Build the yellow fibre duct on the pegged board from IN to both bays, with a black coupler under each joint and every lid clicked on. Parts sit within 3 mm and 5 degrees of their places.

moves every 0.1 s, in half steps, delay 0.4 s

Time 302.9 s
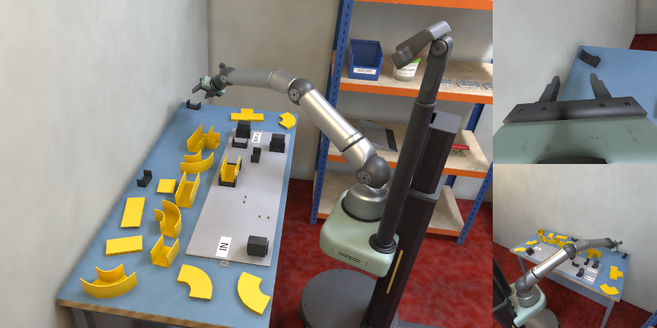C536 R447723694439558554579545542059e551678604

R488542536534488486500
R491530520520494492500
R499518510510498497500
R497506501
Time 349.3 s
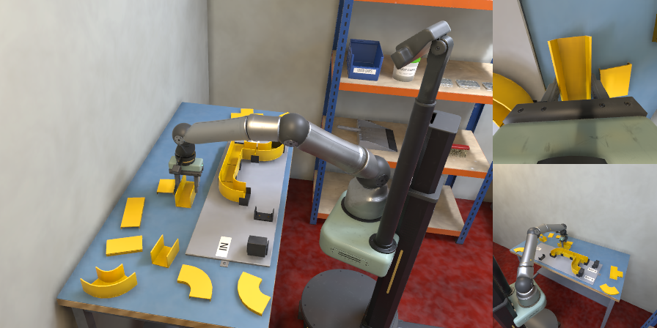C536 R453746545500600501401500511054e538665522

R555428457e562444479
R568442449500502500500e572442476
R577464442e578444476
R583482436e581448479
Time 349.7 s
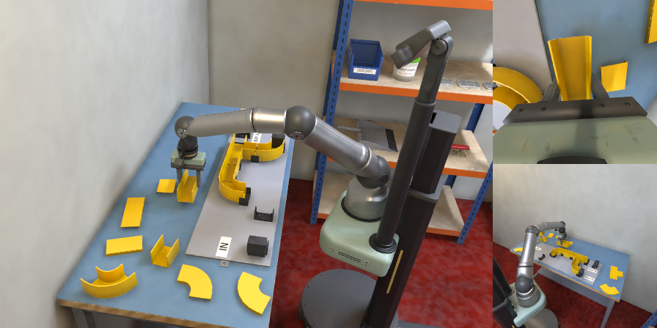C536 R458735541500600501401500511054e546656520

R589494431499502497500e582452484
R591498432e582456490
R591500432500502500500e581460498
R590500429e580464506
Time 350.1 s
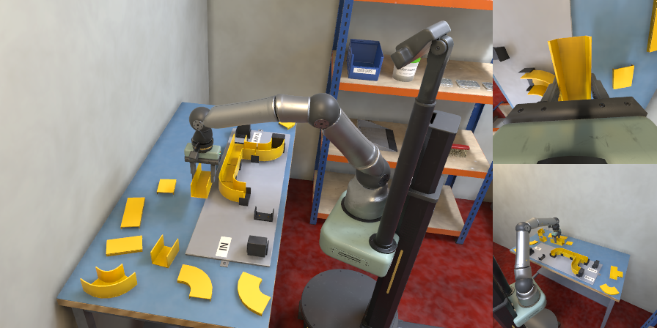C536 R473724529499600501401499512054e563644515

R590500429e574468513
R589500431499502497500e568472519
R583502437e558478522
R568508449
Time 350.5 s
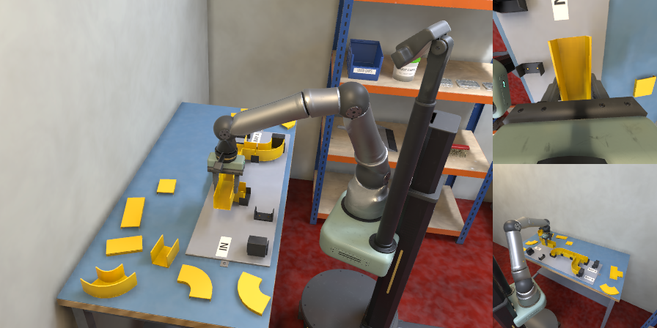C536 R494724514499600500401499513054e581634515

R548512464500500500500
R526512479
R511508491
hold
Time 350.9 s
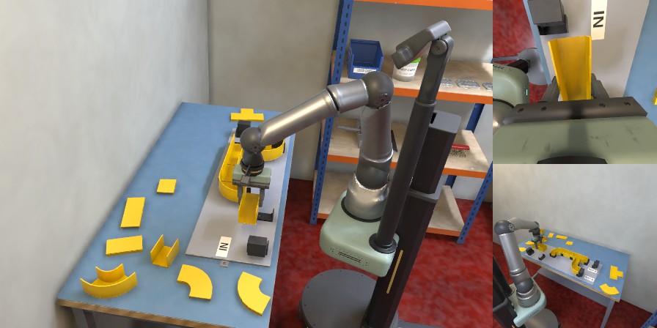C536 R513725499500600500401500514054e594629519

hold
R498506499502502501500
R498514499
R498520499
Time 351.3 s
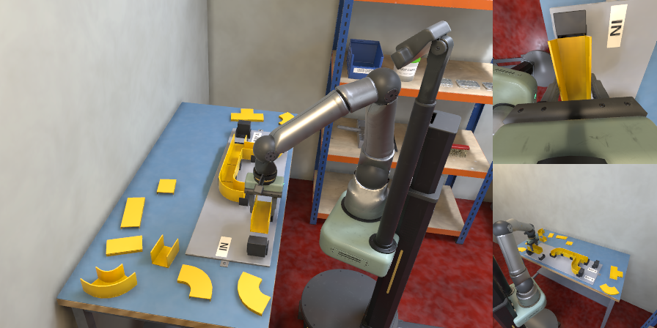C536 R518727496500600500401500514054e596629520

R500524500501502498500
R500530500
R500530500500500500500
R500526500
